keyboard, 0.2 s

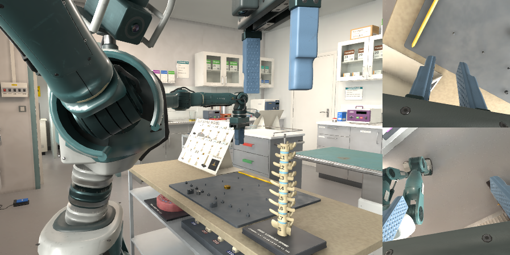R 95 -22 318, 0 100 0, 17 0 -99, 110. L 231 198 1268, 0 100 0, -65 0 -76, 29. Base. Camera 1233, 0 10 100, 100 1 0

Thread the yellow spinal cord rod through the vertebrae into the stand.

L> d1 w1 B -8 14 -6.1
